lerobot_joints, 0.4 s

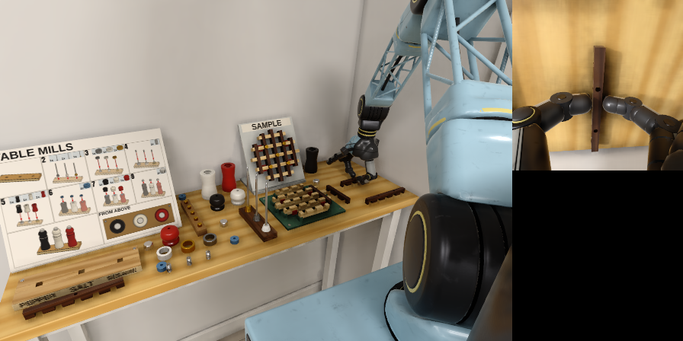R joints 40 49 10 90 -7 37 -31, 707 -405 18, 10 0 -100, 99 6 10, 13, tips 0 -19 158, 30 124 157, 0 17 160, -30 125 157. Torso joints 524. Base. Camera -73 313 547, 83 -34 -44, -38 -93 -1
{"j1.pos": 39.8, "j2.pos": 49.1, "j3.pos": 9.8, "j4.pos": 90.0, "j5.pos": -7.1, "j6.pos": 36.8, "j7.pos": -31.5, "grip.pos": 8, "thumb_x.pos": 0.0, "thumb_y.pos": -19.4, "thumb_z.pos": 158.2, "index_x.pos": 30.3, "index_y.pos": 124.5, "index_z.pos": 156.9, "middle_x.pos": 0.0, "middle_y.pos": 16.7, "middle_z.pos": 159.8, "ring_x.pos": -30.3, "ring_y.pos": 124.6, "ring_z.pos": 156.7, "t1.pos": 524.2, "forward.pos": 0.0, "left.pos": 0.0, "turn_left.pos": 0.0}

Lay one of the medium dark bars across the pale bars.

{"j1.pos": 39.8, "j2.pos": 49.1, "j3.pos": 9.8, "j4.pos": 90.1, "j5.pos": -7.1, "j6.pos": 36.7, "j7.pos": -31.4, "grip.pos": 2, "thumb_x.pos": 0.0, "thumb_y.pos": -13.9, "thumb_z.pos": 158.1, "index_x.pos": 30.3, "index_y.pos": 124.2, "index_z.pos": 157.3, "middle_x.pos": 0.0, "middle_y.pos": 11.7, "middle_z.pos": 159.8, "ring_x.pos": -30.3, "ring_y.pos": 124.6, "ring_z.pos": 156.7, "t1.pos": 524.2, "forward.pos": 0.0, "left.pos": 0.0, "turn_left.pos": 0.0}
